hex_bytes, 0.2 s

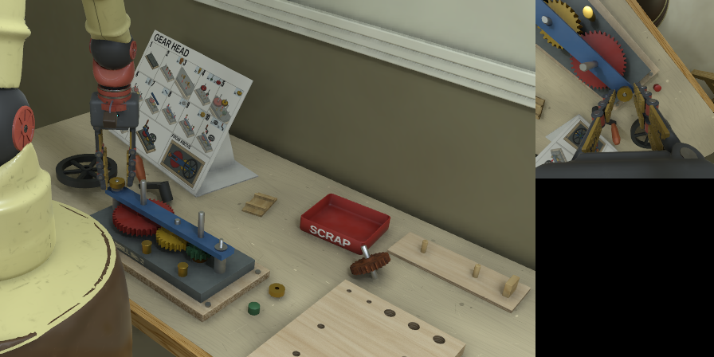R -257 701 1229, 0 100 1, -99 0 -13, 38. Base. Camera 823, 4 48 87, 100 -8 0

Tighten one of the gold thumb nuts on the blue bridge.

7FF80680A8077EC24FB71800800800
